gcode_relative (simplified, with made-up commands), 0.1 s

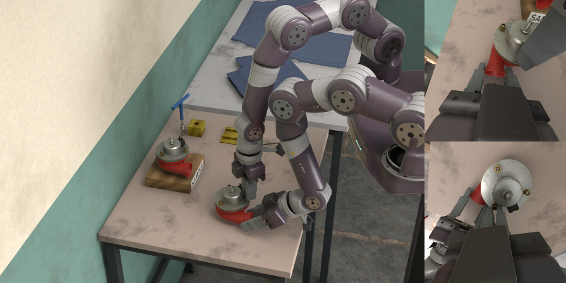R 406 -43 82, 0 1 -100, 39 -92 -1, 9. L 407 3 27, 74 -29 -61, -37 -93 -1, 46. Base. Camera 506 1338 1269, 0 -81 -59, -100 2 -3

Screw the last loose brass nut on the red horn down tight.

T1 G91 G1 X-0.1 Y2.5 Z-0.3 A0.0 B-0.1 C-12.2 S0.0
T2 G91 G1 X0.0 Y0.0 Z0.0 A0.0 B0.0 C0.0 S38.0
